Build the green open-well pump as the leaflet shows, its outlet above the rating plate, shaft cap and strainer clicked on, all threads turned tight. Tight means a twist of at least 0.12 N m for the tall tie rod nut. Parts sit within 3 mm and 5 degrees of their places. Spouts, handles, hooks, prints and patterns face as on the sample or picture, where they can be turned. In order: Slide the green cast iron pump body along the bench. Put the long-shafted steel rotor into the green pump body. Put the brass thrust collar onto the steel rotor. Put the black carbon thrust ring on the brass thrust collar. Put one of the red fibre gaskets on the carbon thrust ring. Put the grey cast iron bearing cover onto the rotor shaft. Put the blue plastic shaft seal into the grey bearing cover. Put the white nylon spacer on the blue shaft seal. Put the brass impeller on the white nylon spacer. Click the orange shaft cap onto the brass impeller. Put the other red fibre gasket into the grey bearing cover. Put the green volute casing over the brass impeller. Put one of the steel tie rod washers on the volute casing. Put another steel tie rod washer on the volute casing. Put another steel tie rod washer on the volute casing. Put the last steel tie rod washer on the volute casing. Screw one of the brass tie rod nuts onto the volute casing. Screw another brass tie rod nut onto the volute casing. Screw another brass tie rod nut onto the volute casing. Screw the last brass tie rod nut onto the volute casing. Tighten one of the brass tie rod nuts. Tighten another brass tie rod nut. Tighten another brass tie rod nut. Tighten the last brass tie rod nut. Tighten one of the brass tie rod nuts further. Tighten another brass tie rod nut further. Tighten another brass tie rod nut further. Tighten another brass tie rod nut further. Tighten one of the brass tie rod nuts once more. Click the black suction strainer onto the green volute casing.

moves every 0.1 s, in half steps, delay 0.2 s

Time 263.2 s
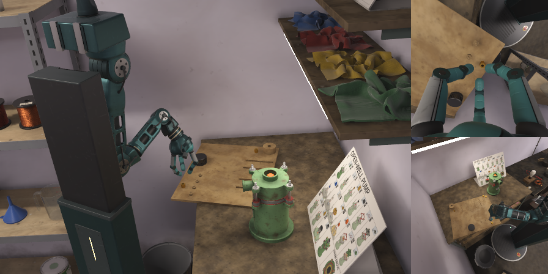C528 R456738620500600499404501527027t500478652i519511652m481511652e403693572

R499524501
R500508500503500500500
hold
R500500500
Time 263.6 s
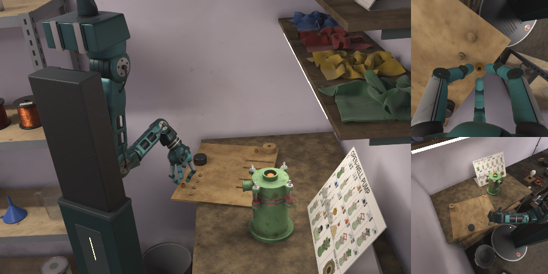C528 R454749623500600499403500525027t500478652i519511652m481511652e404693571

hold
hold
hold
R500512500499502501500
R500522500499504501500
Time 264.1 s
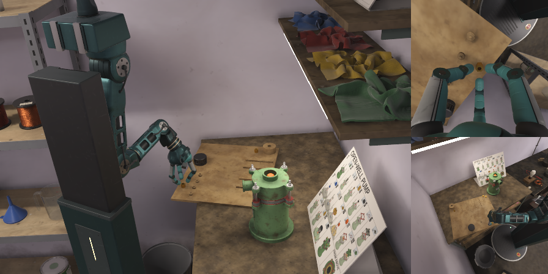C528 R454749623500600500403500525027t500478652i519511652m481511652e403693570

R501526501
R501524501
R500518500
R500510500
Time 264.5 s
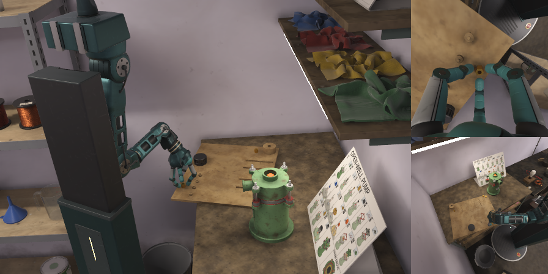C528 R454753623499600500404499527027t500478652i519511652m481511652e404693571

hold
hold
Rt500502500i498499500m502499500
Rt500508500i493496500m506496500
Rt500502500i498499499m501499500
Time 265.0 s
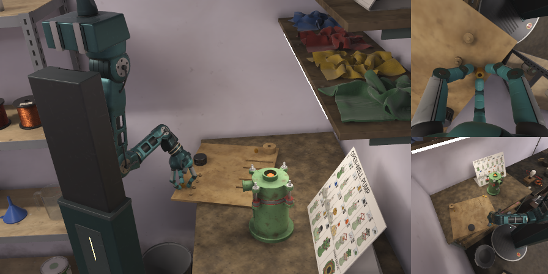C528 R454755623499600500404499527027t500478652i519511652m481511652e404693571

Rt500504498i493496497m506497497
Rt500508496i489494494m511494494
Rt500511496i487492494m513492494
Rt500498501i501501501m498501501
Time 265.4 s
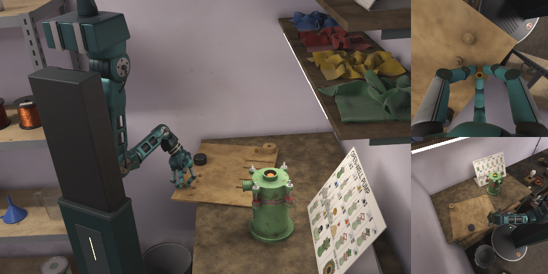C528 R454755623499600500404499527013t500485651i512507650m487507650e404693571

Rt500501499i497498498m503498498
Rt500506497i491495495m508495495
Rt500508496i490494494m510494494
R500498500m510494495
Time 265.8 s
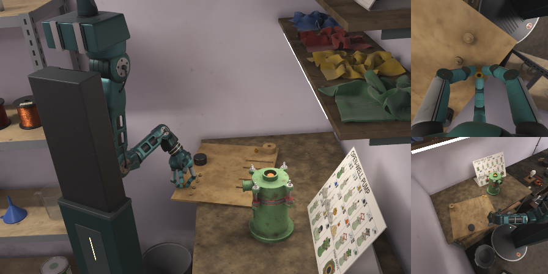C528 R454755623499600500404499527013t500484651i512507651m487507650e404693571

R501486499
R503468497
R508446491499502499500
R518426484499506499500
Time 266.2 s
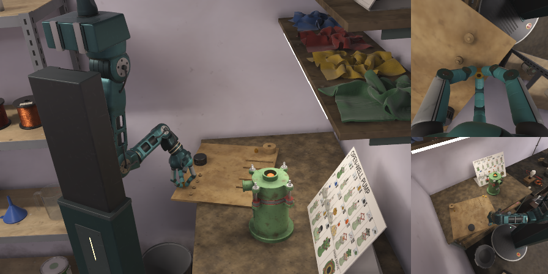C528 R454753623499600500404499527011t500485651i511507650m488507650e404693571

R534414474500508500500
R548412463500510500500
R559418455500514500500
R565424449499518499500
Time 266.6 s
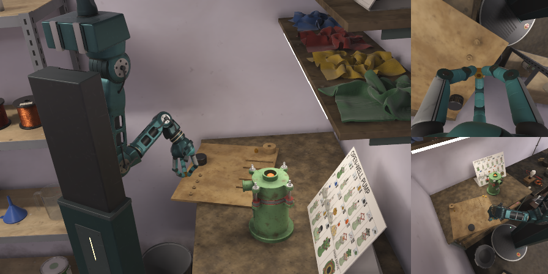C528 R459737619500600500405500531011t500485651i511507650m488507650e403694573

R568430446499520499500
R570434443497520500500
R573438440499522501500
R575442439499524499500
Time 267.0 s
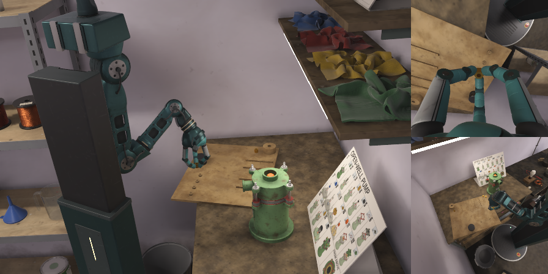C528 R473722608500600500410500543011t500485651i511507650m488507650e407695582

R576446435499526499500
R576448435499528499500
R578450433499530499500
R578452433497532500500
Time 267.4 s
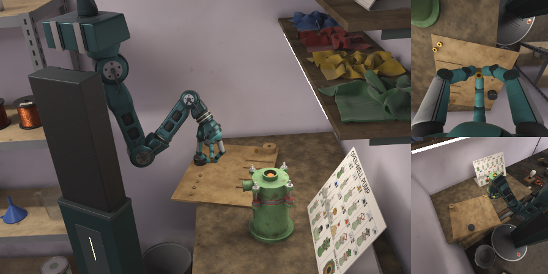C528 R489710595500600500419500558011t500485651i511507650m488507650e423694589

R578456433499532501500
R579458432499534499500
R579462429499536499500
R576464429499538499500
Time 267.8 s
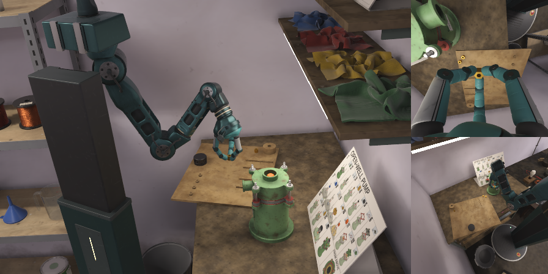C528 R505700581499600500434500575011t500485651i511507650m488507650e444689589

R573468432499538499500
R572472433499538499500
R568476438499538499500
R566478439499538499500
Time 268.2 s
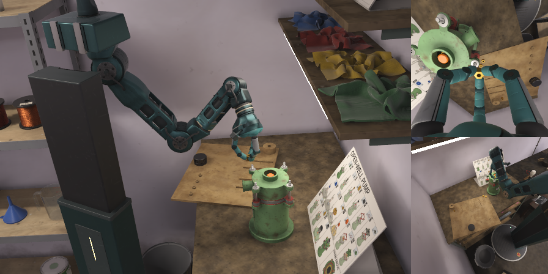C528 R521693567499600500457500590011t500485651i511507650m488507650e462679585

R563482439500536497500
R562486440500538497500
R559490443500538500500
R556494446500538500500
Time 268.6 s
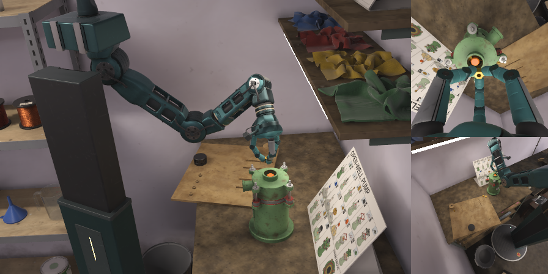C528 R535689554500600500483500599011t500485651i511507650m488507650e475667579

R551502452499534499500
R544512456499530499500
R528520472500522500500
R514524483500512500500
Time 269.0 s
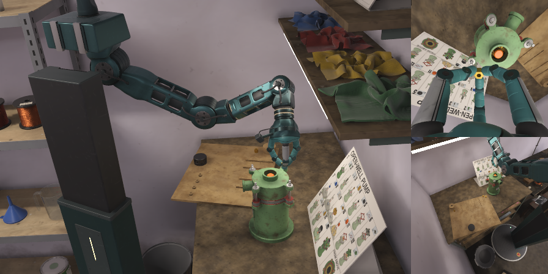C528 R547688543500600500509500600011t500485651i511507650m488507650e486651572

R504518496
R500506500499502499500
hold
hold
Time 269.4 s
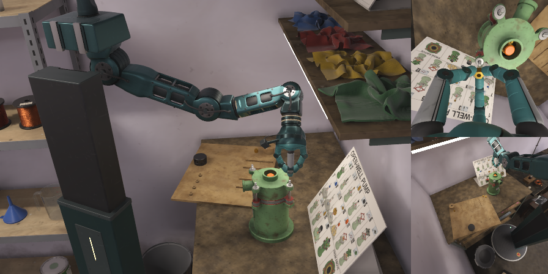C528 R550692540500600500517500598011t500485651i511507650m488507650e489643570

hold
hold
R500500500
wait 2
R500500500
R500504500
R499508501
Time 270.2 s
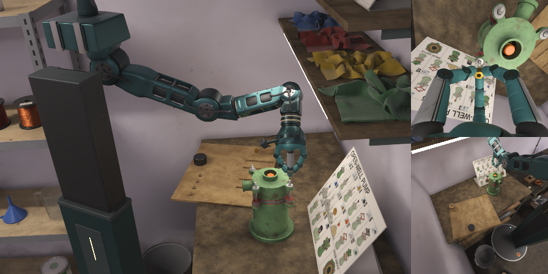C528 R550692540500600499518501598011t500485651i511507650m488507650e489644570

R499512501
R499512501
R499512501
R499512501499500501500
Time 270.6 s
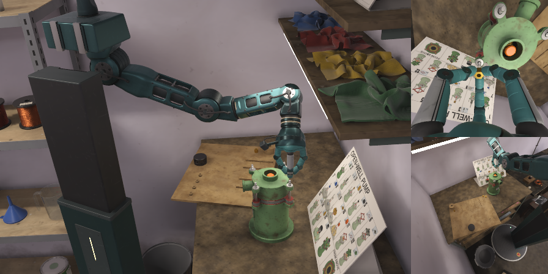C528 R550694540500600499518501598011t500485651i511507650m488507650e489644570

R499510501
R500510500
R500510500
R500510500
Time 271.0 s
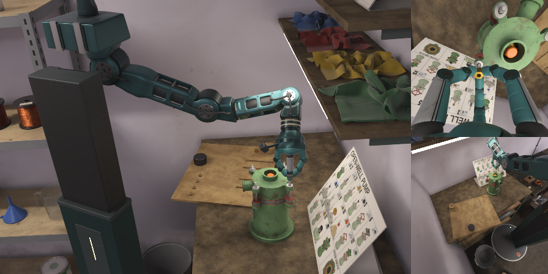C528 R550696540499600499518501598011t500485651i511507650m488507650e489644570

R500508500
R500508500
R500506500
R499508501
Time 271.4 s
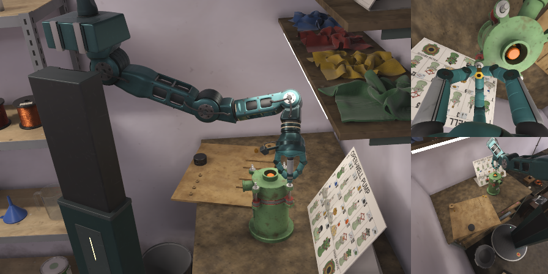C528 R550698540499600499517501598011t500485651i511507650m488507650e489645570

R499510501i491493495m509494495
R500512500
R500512500i491493495m509494495
R500510500i491493495m509494495
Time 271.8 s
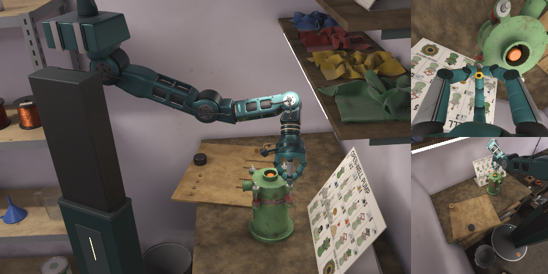C528 R550700540499600499518501598011t500485651i511507650m488507650e488645570

Ri491493495m509494495
Ri491493495m509494495
Ri491493495m509494495
Rt500508497i491493495m509494495
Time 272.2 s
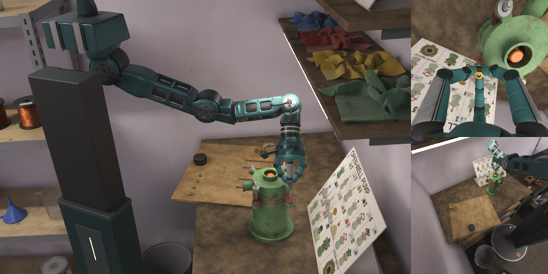C528 R550702540499600499518501598011t500485651i511506651m488507650e488645570

Rt500506497i493495496m507495496
R500502500501500499500t500502499i498498499m502498499
R500500497t500499500i501500500m499500500
R500500497503500500500t500499500m499501500
Rt500498500i501501500m499501500
R500496500503496500500t500497500i502501500m498501500
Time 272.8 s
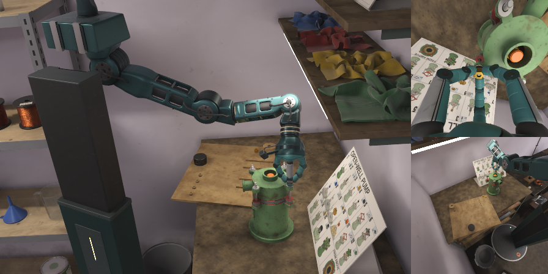C528 R550701540500600500517500598014t500484651i512507651m487508651e488646570

R501490501504494499500t500494500i507504500m495503500
R500484506504492499500t500488501i513507501m489506501
R500480511506492500500t500483501i516509501m485509501
R501484518506494500500t500481501i517510501m482510501
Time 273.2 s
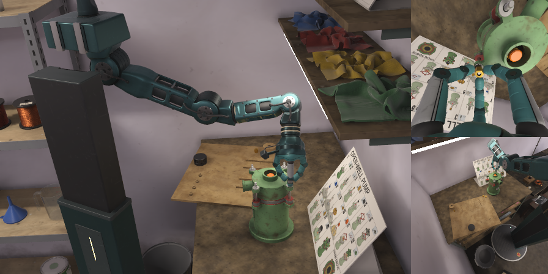C528 R550700540500600503514497599028t500476651i519511651m481511651e488646570

R503490523507494499500t500481501i517510501m482510501
R502496527507494499500t500482500i517510500m483510500
R500496525507494499500t500482500i516509500m483510500
R502494524507492499500t500483500i516509500m484509500
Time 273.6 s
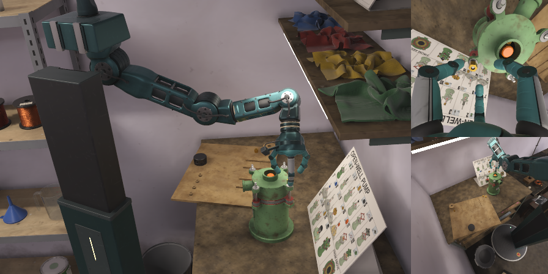C528 R550698544500600507510493599071t500455653i537522653m463522652e488647570

R500496523508492500500t500483500i516509500m484509500
R499500524508494500500t500483500i516509500m484509500
R497506523508494500500t500486500i513507500m487507500
R497508520508494500500
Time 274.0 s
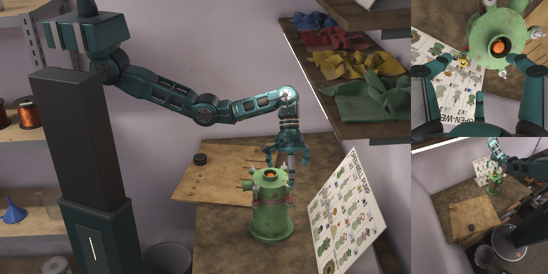C528 R550697550500599513504487599123t500429653i560535653m440535653e487649572

R494508520508494500500
R483506528
R472502540t500501500
R482500541500498500500
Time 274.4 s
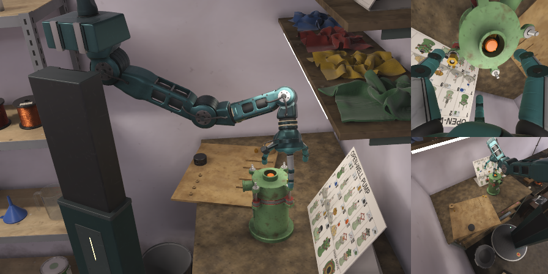C528 R549698554500598518500482598140t500421653i568539653m432539653e486650572

R504500538
R530500518t500502500
R545500500
R545500477
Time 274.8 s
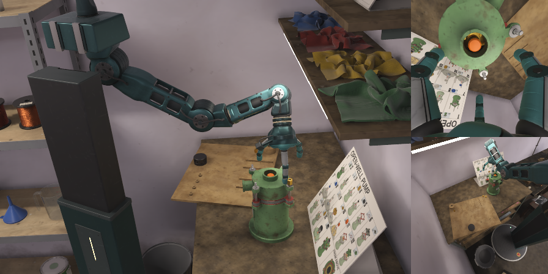C528 R547699561500598518500482598140t500421653i568539653m432539652e483656576

R528502460
R497502460t500494499
R469500472t500493498
R455498500
